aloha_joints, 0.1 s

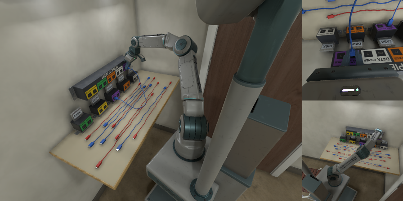R joints 55 45 58 74 -29 51 -18, 709 -205 202, 49 13 -86, -26 97 0, 16. Torso joints 471. Base. Camera -93 442 676, 52 -58 -62, -77 -64 -4
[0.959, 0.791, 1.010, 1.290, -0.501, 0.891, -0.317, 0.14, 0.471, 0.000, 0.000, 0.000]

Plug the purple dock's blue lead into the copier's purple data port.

[0.962, 0.789, 1.011, 1.295, -0.499, 0.889, -0.318, 0.28, 0.471, 0.000, 0.000, 0.000]
